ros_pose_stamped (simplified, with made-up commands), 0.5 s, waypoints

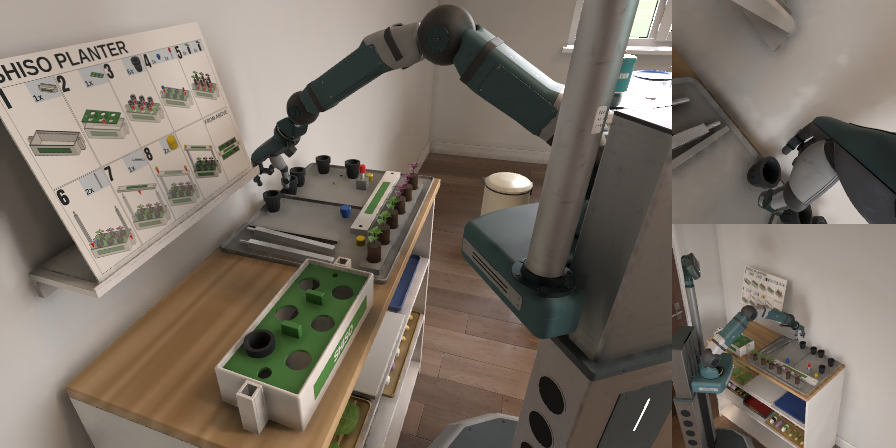R 564 502 954, 14 -10 -99, 54 84 -1, 40, tips 15 9 125, 15 84 126, 6 43 74. Base. Camera -497 587 1438, 84 -20 -51, -25 -97 -4
pose: {position: {x: 0.5642, y: 0.5022, z: 0.9537}, orientation: {x: 0.280, y: 0.956, z: -0.029, w: 0.081}}
gripper: {position: 0.0400}
thumb: {thumb_x: 0.0148, thumb_y: 0.0086, thumb_z: 0.1246}
index: {index_x: 0.0149, index_y: 0.0842, index_z: 0.1256}
middle: {middle_x: 0.0063, middle_y: 0.0431, middle_z: 0.0744}
base: {forward: 0.0000, left: 0.0000, turn_left: 0.000}

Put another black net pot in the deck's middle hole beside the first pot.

pose: {position: {x: 0.5801, y: 0.5061, z: 0.9419}, orientation: {x: 0.283, y: 0.955, z: -0.027, w: 0.084}}
gripper: {position: 0.0396}
thumb: {thumb_x: 0.0148, thumb_y: 0.0085, thumb_z: 0.1246}
index: {index_x: 0.0150, index_y: 0.0844, index_z: 0.1257}
middle: {middle_x: 0.0063, middle_y: 0.0431, middle_z: 0.0741}
base: {forward: -0.0001, left: 0.0000, turn_left: 0.000}
